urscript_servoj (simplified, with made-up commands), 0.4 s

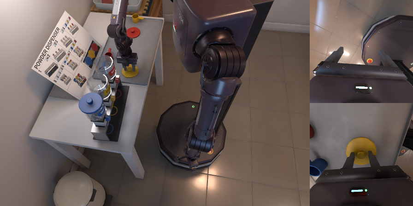R joints 75 56 -123 106 -47 -20 66, 341 -268 780, 0 0 -100, -93 36 0, 42. L joints 16 24 -122 42 -2 -13 119, 116 274 472, 0 0 -100, 0 -100 0, 110. Torso joints 807. Base. Camera 329 588 1807, -7 -50 -87, -97 23 -6
right: servoj([1.3030, 0.9822, -2.1482, 1.8532, -0.8191, -0.3518, 1.1471])
right: rq_move(157)
left: servoj([0.2820, 0.4263, -2.1218, 0.7383, -0.0298, -0.2331, 2.0747])
left: rq_move(0)
set_torso([0.807])
set_base([0.000, 0.000, 0.0000])

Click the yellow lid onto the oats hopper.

right: servoj([1.3018, 0.9800, -2.1469, 1.8482, -0.8194, -0.3481, 1.1472])
right: rq_move(255)
set_base([0.000, 0.000, 0.0006])
